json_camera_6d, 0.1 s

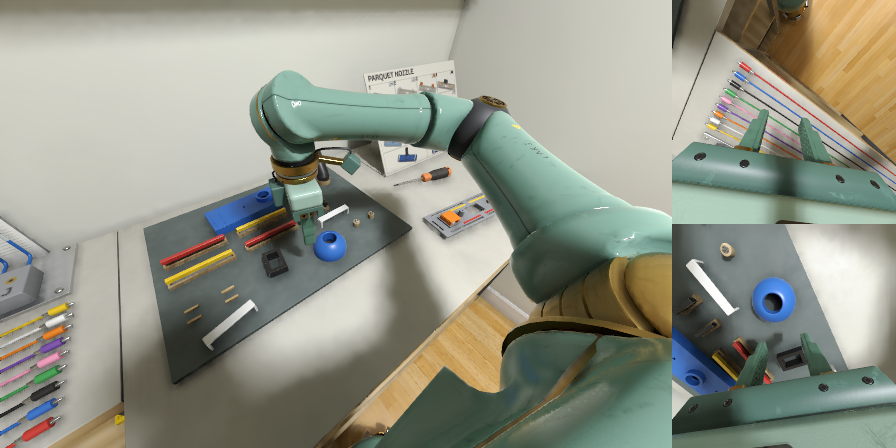R -58 8 431, 1 71 71, 34 66 -67, 46. L -471 207 140, 0 71 70, -51 60 -62, 43. Base. Head -37 44. Camera 405, 0 -72 -70
{"right": {"position": [-0.058, 0.008, 0.431], "rotation": [0.941, -0.247, 0.233, 0.339, 0.661, -0.670], "gripper": 0.046}, "left": {"position": [-0.471, 0.207, 0.140], "rotation": [0.862, 0.357, -0.361, -0.508, 0.603, -0.615], "gripper": 0.043}, "base": [0.000, 0.000, 0.000], "head": [-0.642, 0.771]}

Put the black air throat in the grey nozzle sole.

{"right": {"position": [-0.106, 0.029, 0.424], "rotation": [0.900, -0.308, 0.307, 0.435, 0.635, -0.639], "gripper": 0.046}, "left": {"position": [-0.471, 0.207, 0.140], "rotation": [0.862, 0.356, -0.362, -0.508, 0.604, -0.614], "gripper": 0.043}, "base": [0.000, 0.000, 0.000], "head": [-0.642, 0.771]}
